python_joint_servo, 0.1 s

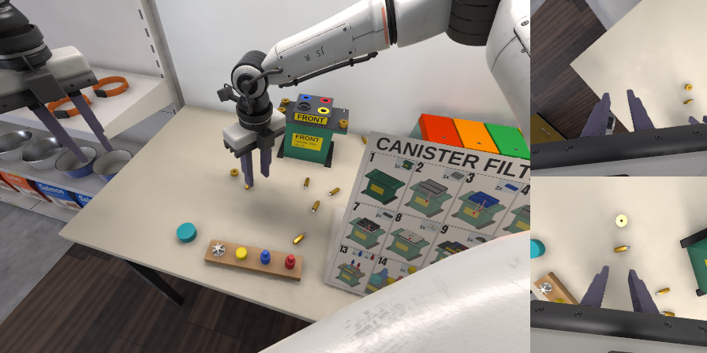R joints 113 25 -130 90 -67 63 36, 501 -160 78, 1 0 -100, 28 -96 0, 39. L joints 95 20 -77 62 87 -105 -117, 575 148 215, 0 0 -100, 36 -93 0, 34. Torso joints 394. Base. Head -23 49. Camera 142 -30 510, 61 -26 -75, -39 -92 0
right.servo_j([1.971, 0.444, -2.261, 1.577, -1.173, 1.091, 0.625])
right.gripper.move(0.039)
left.servo_j([1.650, 0.345, -1.338, 1.082, 1.513, -1.837, -2.036])
left.gripper.move(0.034)
torso.move(0.394)
base.move(0.000, 0.000, 0.000)
head.move(-0.399, 0.849)

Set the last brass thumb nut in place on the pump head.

right.servo_j([1.934, 0.433, -2.233, 1.532, -1.187, 1.109, 0.614])
left.servo_j([1.648, 0.345, -1.339, 1.082, 1.512, -1.835, -2.037])
torso.move(0.395)
